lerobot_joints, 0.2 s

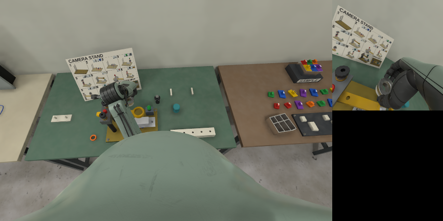R joints -26 10 118 -22 -96 29, 565 171 251, 1 0 -100, 98 -20 1, 50, tips 20 20 149, 31 89 150, 8 88 150, -13 52 67. Torso joints 840. Base. Camera 96 -4 942, 49 -3 -87, -6 -100 0
{"j1.pos": -26.0, "j2.pos": 9.6, "j3.pos": 118.2, "j4.pos": -21.5, "j5.pos": -95.8, "j6.pos": 28.9, "grip.pos": 43, "thumb_x.pos": 19.7, "thumb_y.pos": 19.5, "thumb_z.pos": 148.8, "index_x.pos": 30.8, "index_y.pos": 88.9, "index_z.pos": 149.8, "middle_x.pos": 7.5, "middle_y.pos": 88.4, "middle_z.pos": 150.1, "ring_x.pos": -13.4, "ring_y.pos": 52.1, "ring_z.pos": 67.5, "t1.pos": 839.7, "forward.pos": 0.0, "left.pos": 0.0, "turn_left.pos": 0.0}

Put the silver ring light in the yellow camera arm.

{"j1.pos": -23.6, "j2.pos": 3.9, "j3.pos": 124.3, "j4.pos": -20.1, "j5.pos": -95.8, "j6.pos": 26.3, "grip.pos": 30, "thumb_x.pos": 20.5, "thumb_y.pos": 38.5, "thumb_z.pos": 145.8, "index_x.pos": 29.6, "index_y.pos": 78.9, "index_z.pos": 148.2, "middle_x.pos": 8.3, "middle_y.pos": 78.5, "middle_z.pos": 147.1, "ring_x.pos": -13.4, "ring_y.pos": 52.2, "ring_z.pos": 67.5, "t1.pos": 839.7, "forward.pos": 0.0, "left.pos": 0.0, "turn_left.pos": 0.0}
